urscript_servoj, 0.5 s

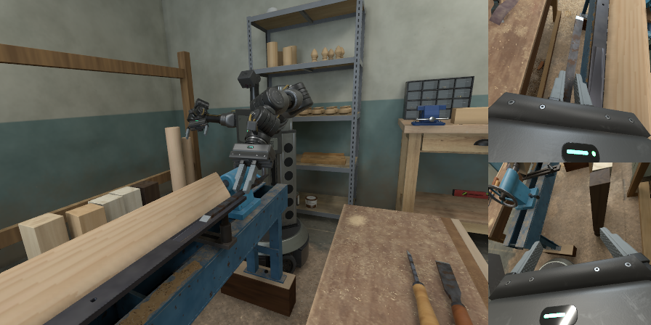R joints 95 41 -61 141 -64 -3 -43, 421 -59 908, 29 73 -61, 88 -46 -13, 110. L joints -3 110 -16 61 -40 9 -61, 426 916 877, 50 49 -71, 70 -71 0, 18. Torso joints 479. Camera 588 1488 1082, -28 -93 -23, -95 30 -6
servoj([1.6525, 0.7124, -1.0614, 2.4539, -1.1252, -0.0509, -0.7473]) # right
rq_move(0) # right
servoj([-0.0525, 1.9266, -0.2753, 1.0721, -0.7005, 0.1600, -1.0598]) # left
rq_move(214) # left
set_torso([0.479])

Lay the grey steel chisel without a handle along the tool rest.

servoj([1.6530, 0.7142, -1.0599, 2.4537, -1.1242, -0.0479, -0.7477]) # right
servoj([-0.4804, 1.9744, 0.0122, 1.0824, -0.6103, 0.0942, -0.8618]) # left
rq_move(255) # left
